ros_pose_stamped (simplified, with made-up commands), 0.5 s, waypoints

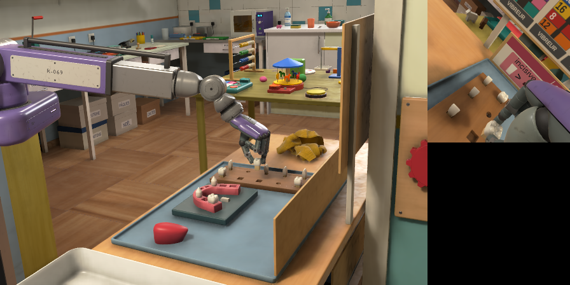R 781 -57 84, 0 0 -100, 97 -22 0, 0, tips 15 34 121, 16 64 123, 7 32 77, -8 29 70, -16 30 60. Base. Camera 786 -1348 539, -9 95 -30, 100 8 -5
pose: {position: {x: 0.7809, y: -0.0567, z: 0.0842}, orientation: {x: -0.782, y: -0.623, z: 0.002, w: 0.000}}
gripper: {position: 0.0000}
thumb: {thumb_x: 0.0150, thumb_y: 0.0340, thumb_z: 0.1209}
index: {index_x: 0.0159, index_y: 0.0644, index_z: 0.1226}
middle: {middle_x: 0.0067, middle_y: 0.0323, middle_z: 0.0769}
ring: {ring_x: -0.0081, ring_y: 0.0288, ring_z: 0.0698}
little: {little_x: -0.0164, little_y: 0.0301, little_z: 0.0601}
base: {forward: 0.0000, left: 0.0000, turn_left: 0.000}

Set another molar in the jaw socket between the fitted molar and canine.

pose: {position: {x: 0.7416, y: -0.1120, z: 0.1088}, orientation: {x: -0.653, y: -0.758, z: 0.002, w: 0.000}}
gripper: {position: 0.0001}
thumb: {thumb_x: 0.0170, thumb_y: 0.0470, thumb_z: 0.1169}
index: {index_x: 0.0180, index_y: 0.0492, index_z: 0.1195}
middle: {middle_x: 0.0069, middle_y: 0.0319, middle_z: 0.0718}
ring: {ring_x: -0.0080, ring_y: 0.0285, ring_z: 0.0648}
little: {little_x: -0.0165, little_y: 0.0310, little_z: 0.0573}
base: {forward: 0.0001, left: -0.0001, turn_left: 0.000}
